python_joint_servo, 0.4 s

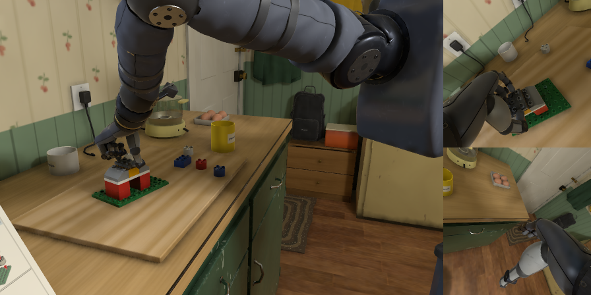R joints 74 56 -52 131 63 -101 63, 464 -209 252, 0 0 -100, 100 0 0, 96, tips 15 -12 123, 21 106 124, 4 106 125, -13 107 122, -28 104 102. L joints 28 108 -58 116 52 -26 73, 420 510 87, 10 -13 -99, -91 -42 -4, 26, tips 17 -20 107, 16 -77 108, 6 -45 63, -10 -43 56, -22 -42 51. Torso joints 769. Base. Camera -374 703 390, 83 -46 -31, -49 -87 0
right.servo_j([1.290, 0.971, -0.908, 2.285, 1.107, -1.754, 1.101])
right.gripper.move(0.096)
right.move_thumb(0.015, -0.012, 0.123)
right.move_index(0.021, 0.106, 0.124)
right.move_middle(0.004, 0.106, 0.125)
right.move_ring(-0.013, 0.107, 0.122)
right.move_little(-0.028, 0.104, 0.102)
left.servo_j([0.489, 1.880, -1.014, 2.028, 0.908, -0.453, 1.266])
left.gripper.move(0.026)
left.move_thumb(0.017, -0.020, 0.107)
left.move_index(0.016, -0.077, 0.108)
left.move_middle(0.006, -0.045, 0.063)
left.move_ring(-0.010, -0.043, 0.056)
left.move_little(-0.022, -0.042, 0.051)
torso.move(0.769)
base.move(0.000, 0.000, 0.000)

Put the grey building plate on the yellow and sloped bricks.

right.servo_j([1.291, 0.968, -0.909, 2.284, 1.107, -1.756, 1.102])
left.servo_j([0.495, 1.868, -1.015, 2.024, 0.895, -0.473, 1.287])
left.gripper.move(0.011)
left.move_thumb(0.017, -0.039, 0.100)
left.move_index(0.019, -0.057, 0.100)
left.move_ring(-0.011, -0.043, 0.056)
